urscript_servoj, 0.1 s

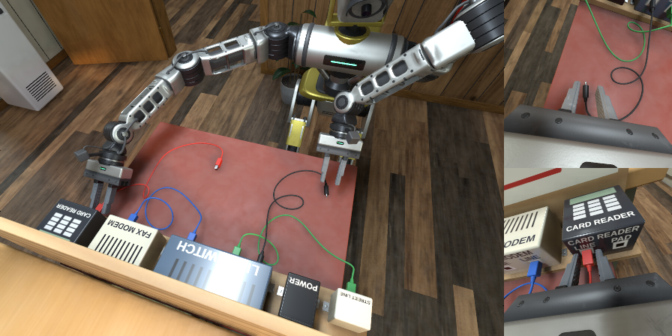R joints 84 54 -91 41 -64 29 -29, 689 -534 54, 84 1 -54, 1 -100 -1, 29. L joints 139 4 -132 127 -109 53 128, 417 42 57, 64 3 -76, 5 -100 0, 30. Torso joints 224. Base. Camera 867 -15 702, -53 -21 -82, -32 95 -4
servoj([1.4710, 0.9461, -1.5903, 0.7189, -1.1087, 0.5124, -0.5016]) # right
rq_move(188) # right
servoj([2.4235, 0.0620, -2.3036, 2.2126, -1.8991, 0.9316, 2.2378]) # left
rq_move(186) # left
set_torso([0.224])
set_base([0.000, 0.000, 0.0000])

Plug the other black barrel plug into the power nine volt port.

servoj([1.4942, 0.9725, -1.6092, 0.7623, -1.1335, 0.5133, -0.4635]) # right
servoj([2.4127, 0.0474, -2.3019, 2.2013, -1.8886, 0.9469, 2.2580]) # left
set_base([0.000, 0.000, 0.0001])
